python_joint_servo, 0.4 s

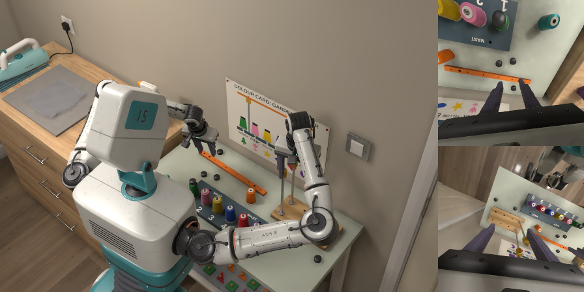R joints 125 58 -99 99 109 -103 34, 442 -310 328, 8 1 -100, -14 99 0, 90. L joints 112 24 -122 94 92 -63 80, 552 132 127, 29 6 -96, -20 98 0, 45. Torso joints 363. Base. Camera -547 -761 1554, 57 43 -70, 56 -83 -6
right.servo_j([2.183, 1.013, -1.730, 1.731, 1.906, -1.804, 0.601])
right.gripper.move(0.090)
left.servo_j([1.953, 0.412, -2.136, 1.639, 1.604, -1.091, 1.392])
left.gripper.move(0.045)
torso.move(0.363)
base.move(0.000, 0.000, 0.000)

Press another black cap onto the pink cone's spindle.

left.servo_j([1.789, 0.330, -2.083, 1.182, 1.719, -1.073, 0.911])
